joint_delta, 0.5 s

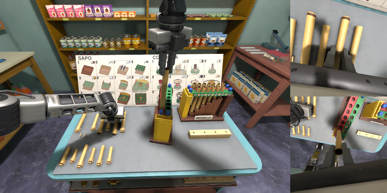R joints 128 13 -121 74 -49 83 21, 491 -67 366, 1 0 -100, 46 -89 0, 18. L joints 76 26 -106 72 -115 53 -120, 572 156 26, 34 0 -94, 2 -100 0, 18. Torso joints 477. Base. Head 0 39. Camera 125 0 552, 78 0 -63, 0 -100 0

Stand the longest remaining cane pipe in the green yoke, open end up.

R423500443572445363537495 L503502501504501503501495 B500500500
